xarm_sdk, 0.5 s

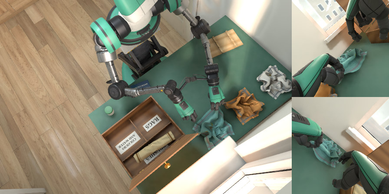R 623 -84 904, 12 1 -99, 99 6 12, 59, tips 15 10 124, 24 84 126, 6 84 125, -10 40 66, -22 39 60. L 667 56 864, 31 -15 -94, -84 42 -35, 0, tips 16 -44 121, 23 -54 124, 5 -54 124, -10 -43 56, -22 -42 51. Base. Camera 867 -359 2203, -34 11 -93, 58 80 -12
right.set_servo_cartesian([622.6, -84.2, 904.1, 173.3, -0.3, 93.3])
right.set_gripper_position(525)
right.move_thumb(15.1, 9.8, 124.3)
right.move_index(23.6, 84.2, 125.5)
right.move_middle(6.1, 84.0, 125.3)
right.move_ring(-9.6, 40.1, 66.4)
right.move_little(-21.6, 39.5, 59.9)
left.set_servo_cartesian([666.9, 55.6, 864.0, -159.6, 0.1, -116.6])
left.set_gripper_position(0)
left.move_thumb(16.1, -44.4, 121.3)
left.move_index(23.1, -54.0, 123.8)
left.move_middle(5.5, -54.1, 123.7)
left.move_ring(-10.5, -42.6, 55.8)
left.move_little(-22.0, -41.9, 50.8)
base.move(0.0, 0.0, 0.0)

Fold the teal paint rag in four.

right.set_servo_cartesian([583.1, -87.6, 903.8, 170.6, -0.5, 101.4])
right.set_gripper_position(498)
right.move_thumb(15.2, 11.2, 124.3)
right.move_index(23.6, 82.6, 125.6)
right.move_middle(6.1, 83.0, 125.3)
right.move_ring(-9.6, 40.1, 65.4)
right.move_little(-21.5, 39.5, 60.0)
left.set_servo_cartesian([622.4, 64.3, 893.9, -158.2, 0.0, -121.9])
left.move_thumb(16.3, -49.0, 119.4)
left.move_index(22.9, -51.5, 122.5)
left.move_middle(6.1, -51.2, 122.5)
left.move_ring(-10.7, -42.7, 55.7)
left.move_little(-21.3, -41.1, 51.4)
base.move(0.1, 0.0, 0.0)
